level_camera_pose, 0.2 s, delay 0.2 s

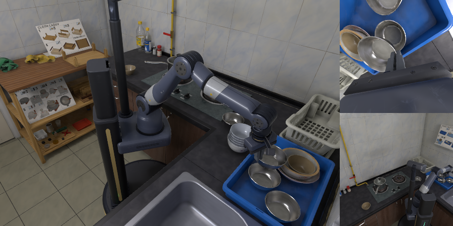R 370 659 613, 21 97 9, -91 23 -34, 4. Base. Camera 818, 1 59 81, 100 -2 0
R593665403521597509409523466004 B500500500

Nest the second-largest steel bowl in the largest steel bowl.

R590669397522597507407523471000
